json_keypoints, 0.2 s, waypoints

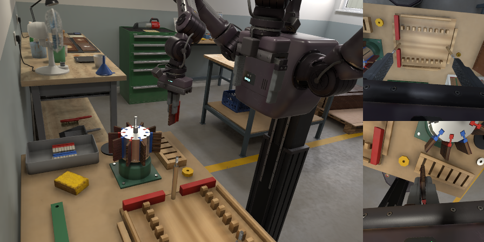R 415 -79 243, 0 0 -100, 45 -89 0, 7. L 374 239 424, 0 0 -100, 0 100 0, 110. Base. Camera 812 688 609, -45 -79 -43, -89 46 9
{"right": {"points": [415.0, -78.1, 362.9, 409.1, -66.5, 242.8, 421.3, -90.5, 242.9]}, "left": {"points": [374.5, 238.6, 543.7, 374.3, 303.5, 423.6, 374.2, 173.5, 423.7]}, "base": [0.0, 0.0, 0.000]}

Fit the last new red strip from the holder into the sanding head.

{"right": {"points": [433.8, -68.0, 371.2, 426.5, -61.7, 251.2, 441.5, -75.0, 251.3]}, "left": {"points": [375.1, 239.1, 543.5, 374.8, 304.1, 423.5, 374.8, 174.1, 423.5]}, "base": [0.0, 0.1, 0.000]}
